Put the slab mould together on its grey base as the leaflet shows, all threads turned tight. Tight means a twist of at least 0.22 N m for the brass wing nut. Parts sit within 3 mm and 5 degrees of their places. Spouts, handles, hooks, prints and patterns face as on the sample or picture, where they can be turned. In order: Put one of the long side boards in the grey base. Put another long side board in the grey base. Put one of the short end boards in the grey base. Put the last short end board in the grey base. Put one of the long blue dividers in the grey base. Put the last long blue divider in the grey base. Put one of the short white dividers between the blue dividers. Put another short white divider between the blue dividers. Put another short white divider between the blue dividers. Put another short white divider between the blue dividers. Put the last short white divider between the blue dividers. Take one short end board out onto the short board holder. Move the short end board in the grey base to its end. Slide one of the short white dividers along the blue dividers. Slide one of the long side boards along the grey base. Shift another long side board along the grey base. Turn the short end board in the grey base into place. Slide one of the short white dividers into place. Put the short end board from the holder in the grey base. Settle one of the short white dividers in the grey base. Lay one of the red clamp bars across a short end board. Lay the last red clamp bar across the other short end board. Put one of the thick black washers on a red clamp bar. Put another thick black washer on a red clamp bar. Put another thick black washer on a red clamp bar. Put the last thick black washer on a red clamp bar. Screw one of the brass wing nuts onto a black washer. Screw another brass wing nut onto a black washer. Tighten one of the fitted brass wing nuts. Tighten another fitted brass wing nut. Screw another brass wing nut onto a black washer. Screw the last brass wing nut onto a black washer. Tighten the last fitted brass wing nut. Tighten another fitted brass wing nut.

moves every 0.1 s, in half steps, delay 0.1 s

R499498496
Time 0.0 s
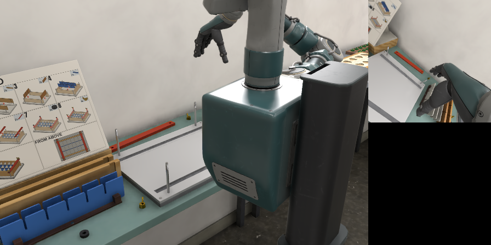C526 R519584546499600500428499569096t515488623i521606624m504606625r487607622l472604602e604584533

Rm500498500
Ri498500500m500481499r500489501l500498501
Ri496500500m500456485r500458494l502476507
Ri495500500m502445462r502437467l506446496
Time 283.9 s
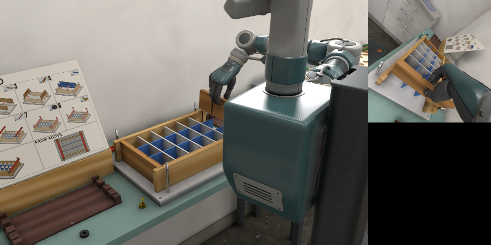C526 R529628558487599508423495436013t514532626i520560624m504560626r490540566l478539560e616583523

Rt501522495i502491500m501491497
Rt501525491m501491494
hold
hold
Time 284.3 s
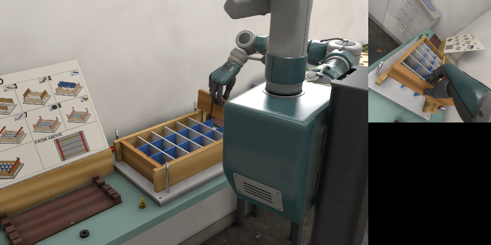C526 R529628558487599508423495436011t514534627i523559627m504560628r490540566l478539560e616583523

hold
Rt498506497m499496498
Rt499509494m499494496
Rt499509494m499491495
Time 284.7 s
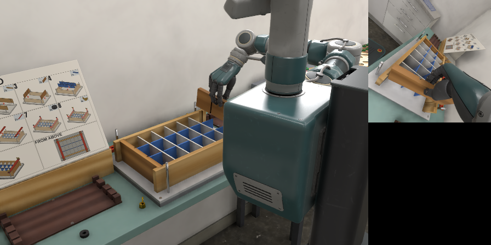C526 R529628558487599508423495436011t513534626i524559627m504561626r490540566l478539560e616583523

Rt502515493i498495498m500490495
Rt505522491m501489495
R501496497t506527491m502489496
R501494497
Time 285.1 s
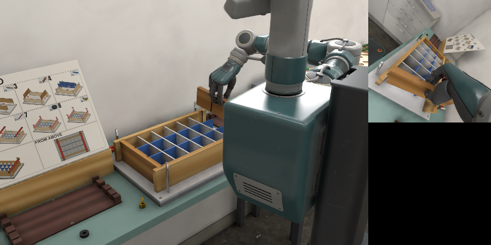C526 R529628558487599508423495436011t512532623i523558626m502559625r490540566l478539560e616583523

R501490497
R499490498497502499500i499490497m501498499
R499494498495504497500m501496498
R497498499494504495500m501493497
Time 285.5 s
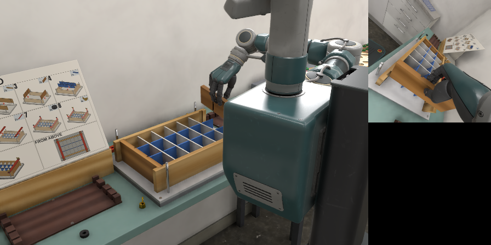C526 R530627558488599507423495437011t515536624i523562627m504561626r490540566l478539560e616582523

R499500498494506494500t502520492i498488496m501488495
R499502498492506494500
R500504500492506494500
R500502500492504494500
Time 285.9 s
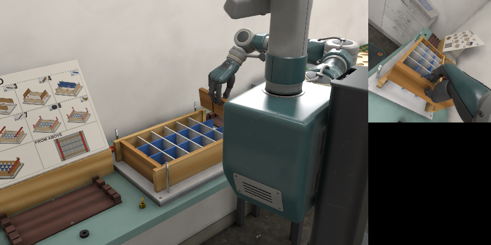C526 R529627558492600502420495440011t514537623i523562627m505562627r490540566l478539560e614582524

R499500498494504495500
R499500498497502497500
hold
hold
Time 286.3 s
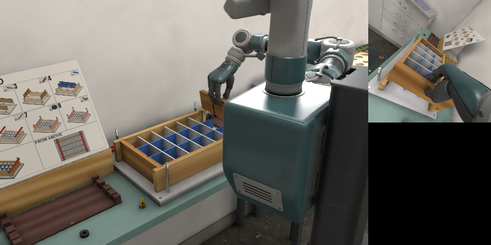C526 R529628558495600497418495443011t514537624i523562627m505562627r490540566l478539560e612582525

hold
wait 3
R501500496499500503500
R501500497495498506500
R502502499494496508500
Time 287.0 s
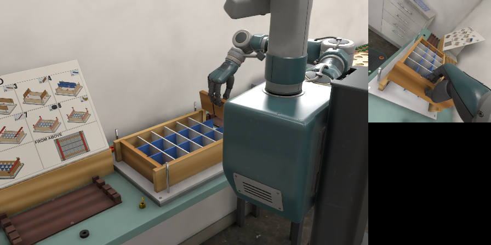C526 R529629558494600496419493442011t514537624i523562627m505562627r490540566l478539560e612582525

R501502497495496510500
R501500497495496510500
R501500497495496510500
R501502497495496510500
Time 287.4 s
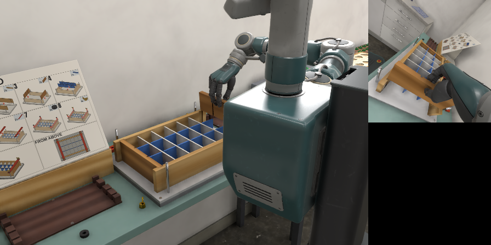C526 R529629558487599492421485440011t514537624i523562627m505562627r490540566l478539560e612583525

R501500497496498508500
R501500497497498503500
hold
hold
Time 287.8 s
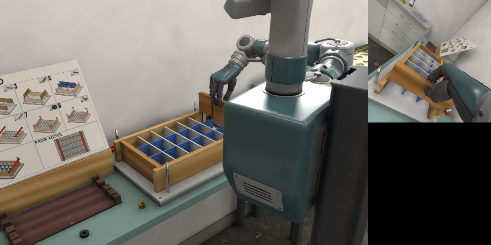C526 R530630558483598488423480439011t514537624i523562627m505562627r490540566l478539560e612583525

hold
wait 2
R501498496501500502500
R501500497
R501502497499500503500
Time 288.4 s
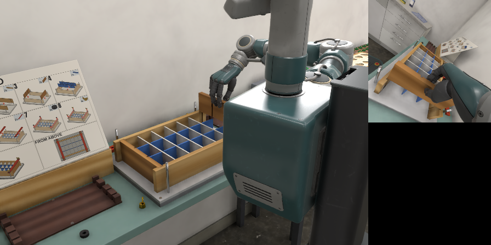C526 R529630558483598488423479439011t514537624i523562627m505562627r490540566l478539560e612583525

R501506497
R501508497
R499506498
R499506496
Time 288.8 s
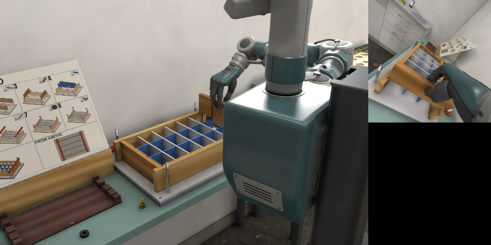C526 R530632558482598488424478439011t514537624i523562627m505562627r490540566l478539560e612583525

R501506496
R503508495
R501508496
R499506496
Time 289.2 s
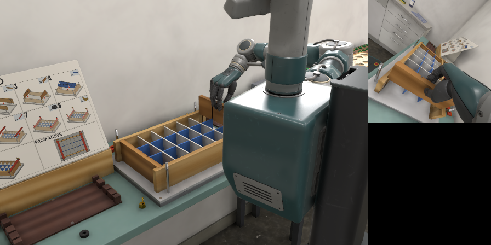C526 R530633558482598488424478439011t514537624i523562627m505562627r490540566l478539560e612584525

R499502498
R499500498
hold
R501498496
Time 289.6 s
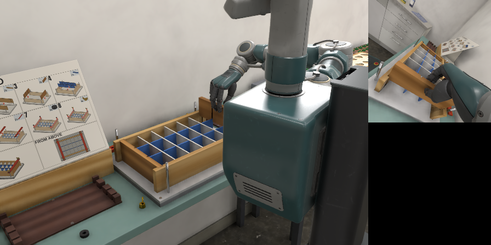C526 R530635558482598488424478439011t514537624i523562627m505562627r490540566l478539560e612584526

hold
hold
R499502498
R499508498
R499516498
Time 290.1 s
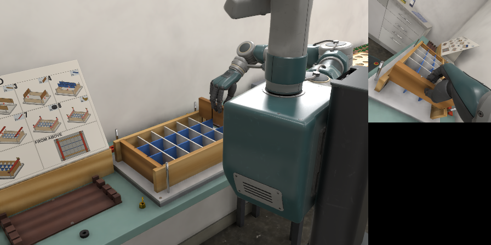C526 R530635558482598488424478439011t514537624i523562627m505562627r490540566l478539560e612584526

R501522496
R501526496
R499528498
R499528498
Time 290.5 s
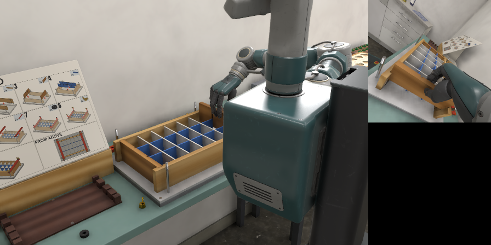C526 R530641558482598487424478439011t514537624i523562627m505562627r490540566l478539560e611585526

R501526497
R501526497
R499522498
R501518496
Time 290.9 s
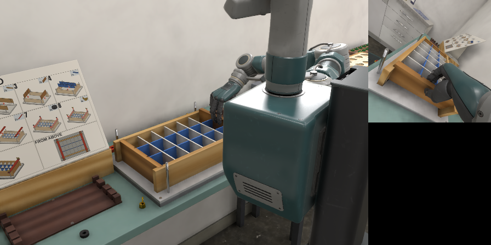C526 R530647559482598488424478439011t514537624i523562627m505562627r490540566l478539560e610586526

R501512496e495496506
R501506496
R499504498
hold
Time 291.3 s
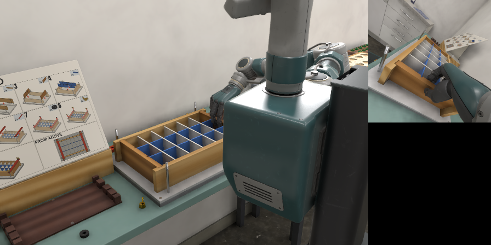C526 R530650558482598488424478439011t514537623i523562627m505562627r490540566l478539560e609585527

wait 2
Rt501510497i499494499m500494498
Rt500499500i500499500m500499500
Ri500501500m500501500
Rt500499500i500501500m500502500
Rt500499500i500502500m500502500
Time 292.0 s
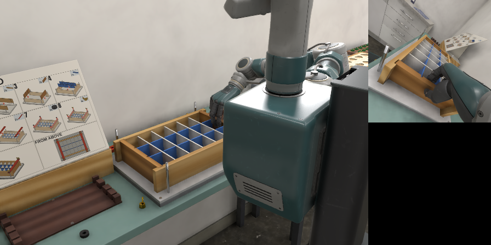C526 R529650559482598488424478439014t514535624i523563627m505564627r490540566l478539560e609586527

Rt500498500i499503500m500503500
Rt501493500i500506499m500504499
Ri501503498m501502498
Ri501501499m501500499
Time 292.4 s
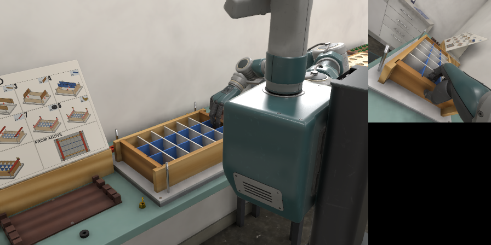C526 R529650559482598488424478439022t514531624i522568627m505567626r490540566l478539560e609586527

Ri501499499
R501496497t500499501i500499500
R501490497i500499500
R499480498i500499500
R499472496
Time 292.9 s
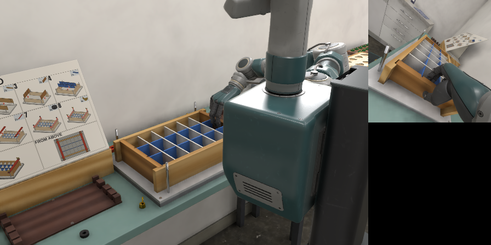C526 R530650559482598488424478439025t515527624i523567626m506567626r490540566l478539560e609586527

R498464494
R495456491502500499500
R483456485505500494500
R469464474509498489500
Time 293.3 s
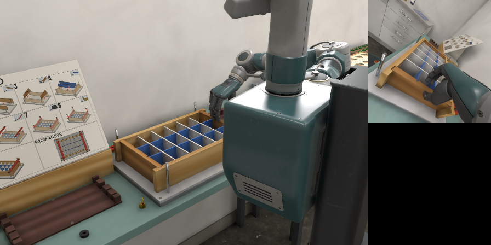C526 R529642558482598488424478439025t515527625i523567626m506567626r490540566l478539560e611585526

R458480467512498484500
R452500461513498481500
R456512461514500483500
R465516469512500486500
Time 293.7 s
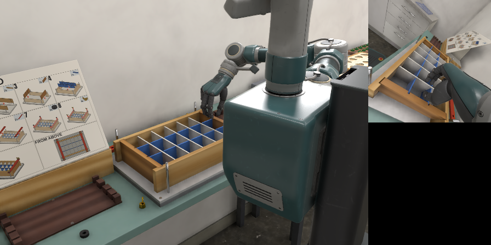C526 R521638552493600496423492437025t515527625i523566626m506567626r490540566l478539560e608583528

R479516479507500489500
R490512488
R498506494502502499500
R501502496
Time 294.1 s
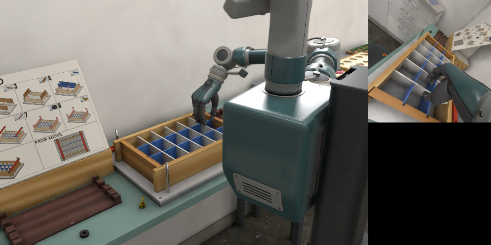C526 R516642548501600501422502437025t515527625i523566626m506567626r490540566l478539560e604582529

R501500496500500500500
hold
hold
R499502498t500506500i500494500m501494500
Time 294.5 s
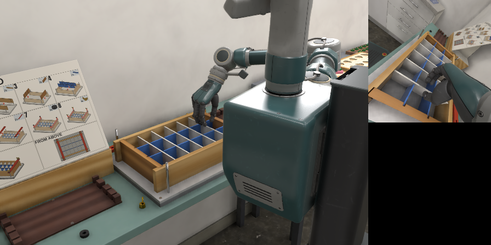C526 R516642548501600502422502437025t515527625i523566626m506567626r490540566l478539560e604582529

R499506498
R501512497t500502499i500499499m500499499e496496501
R501518497t501511497i499494498m499495498r500500499l501500499
R499520498t500501500i500499500m500499500r500500501l501500500
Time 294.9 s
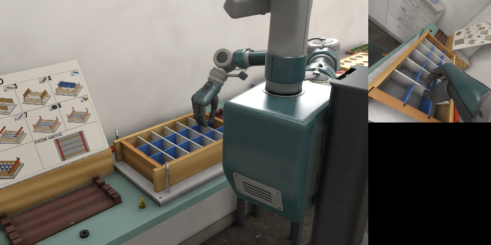C526 R516644548501600502422502437015t515532625i523562625m507562625r490540566l478539560e604582529

R499522498
R499522498r500500501
R501520497
R501514497
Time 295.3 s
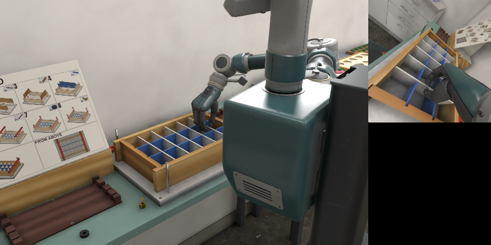C526 R516649548501600502422502437012t515534624i523560625m506561625r490540567l479539560e603583530

R501508497
R499504498
hold
hold
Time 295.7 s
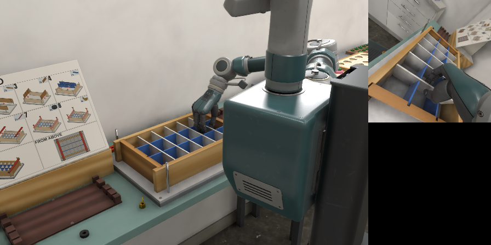C526 R516651548501600502422502437013t515533625i523560625m507561625r490540566l479539560e602584530

hold
Rt501508499i497491499m497494500
hold
Ri498493499
Rt500506500i500497499
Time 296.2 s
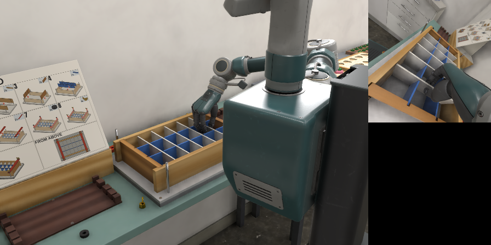C526 R516651548501600502422502437003t515538624i521554625m504557626r490540566l479539560e602584530

Rt501508499i500495498
Rt501511498i500493497
Rt501513496i500491496m501499500
Rt501514494i499490495m501498499
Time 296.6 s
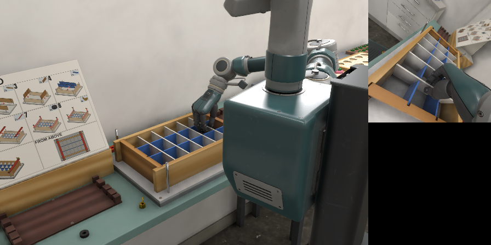C526 R516651549501600502422502437000t515540625i522554625m504556626r490540566l479539560e602584530

Ri499489495m501497499
Rt500511493i498487494m501496498
hold
hold
hold
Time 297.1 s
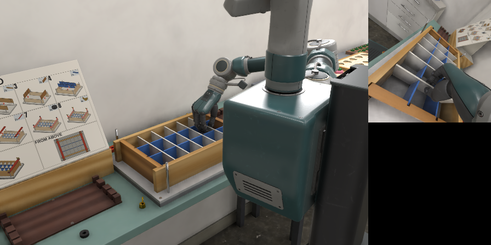C526 R516651548501600502422502437000t515538623i521552624m505554625r490540566l479539560e602584530

R501498497
hold
R504498499
R504498501
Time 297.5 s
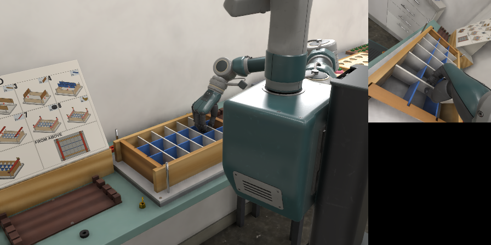C526 R516651548501600502422502437000t515538623i520552624m505554625r490540566l479539560e602584530

hold
R502498499
hold
hold
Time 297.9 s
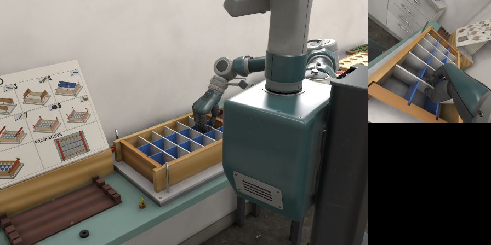C526 R516651549501600502422502437000t515538623i520552624m505554625r490540566l479539560e603584530

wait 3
Rt500506498i501500500m499500500
Rt500499500i500499500m500499500
R501496497i500501500m500501500
Rt500498500i499501500m500501500
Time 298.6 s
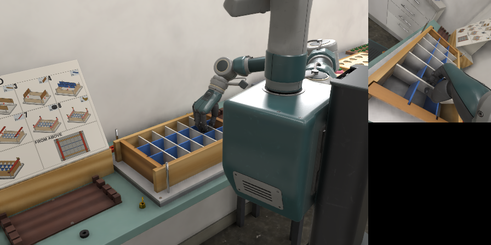C526 R517651549501600502422502438001t515538623i521554624m505554625r490540566l479539560e603584530

R501494496m500502500
R501488496t500499500
R499478498
R499470498t500501500
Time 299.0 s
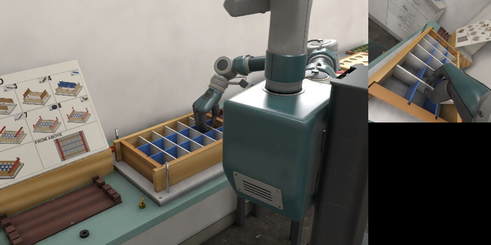C526 R517650549501600502422502437005t514536623i520555625m505556625r490540566l479539560e603583530

R499466498
R501468496
R501476496t500499501i501502500m500503500
R499484498498500501500t500498501i502504501m501504500
